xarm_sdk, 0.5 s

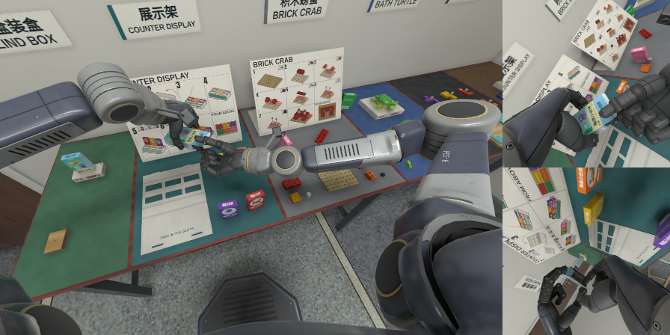R 469 67 249, 40 83 39, 19 34 -92, 10, tips 15 29 125, 15 64 126, 6 44 75, -10 40 66, -22 39 60. L 509 102 242, 7 5 -100, -90 43 -4, 51, tips 15 -13 124, 23 -80 125, 6 -80 126, -10 -43 56, -22 -42 51. Base. Camera 106 -12 613, 58 -10 -81, -16 -99 0
right.set_servo_cartesian([468.8, 66.7, 249.1, -67.2, -1.2, -26.3])
right.set_gripper_position(87)
right.move_thumb(14.9, 29.2, 124.8)
right.move_index(15.4, 64.4, 125.6)
right.move_middle(6.4, 43.7, 74.5)
right.move_ring(-9.7, 40.4, 66.2)
right.move_little(-21.7, 38.7, 59.5)
left.set_servo_cartesian([509.2, 101.7, 241.8, -177.8, 4.3, -115.5])
left.set_gripper_position(454)
left.move_thumb(14.6, -13.5, 124.2)
left.move_index(23.4, -79.6, 125.1)
left.move_middle(6.0, -80.0, 126.0)
left.move_ring(-10.0, -43.3, 55.6)
left.move_little(-21.6, -41.7, 51.1)
base.move(0.0, 0.0, 0.0)

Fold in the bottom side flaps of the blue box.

right.set_servo_cartesian([472.0, 52.1, 249.5, -67.2, -1.2, -26.3])
right.move_thumb(15.0, 29.1, 124.8)
right.move_index(15.4, 64.3, 125.8)
right.move_middle(6.4, 44.0, 74.2)
right.move_ring(-9.8, 40.6, 65.8)
right.move_little(-21.5, 38.8, 59.5)
left.set_servo_cartesian([509.1, 101.8, 241.8, -177.8, 4.3, -115.5])
left.set_gripper_position(324)
left.move_thumb(15.6, -28.4, 122.3)
left.move_index(22.7, -71.5, 124.2)
left.move_middle(5.8, -72.0, 124.4)
left.move_ring(-10.3, -42.8, 55.7)
left.move_little(-21.3, -41.6, 51.1)
